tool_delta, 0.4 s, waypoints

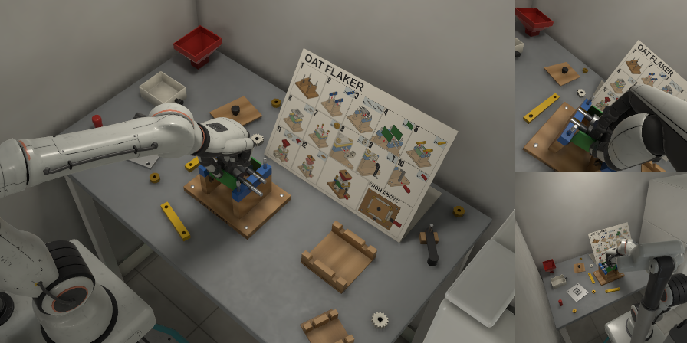R -104 1106 897, 1 100 0, 65 -1 76, 0, tips 22 57 177, 35 77 178, 9 77 177, -15 61 79, -31 60 72. Base. Camera 2101, -1 78 63, 100 2 0

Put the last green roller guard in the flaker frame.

R499503498501501507500t502519493i497490496m499491496r500501500l501500500 B500500500
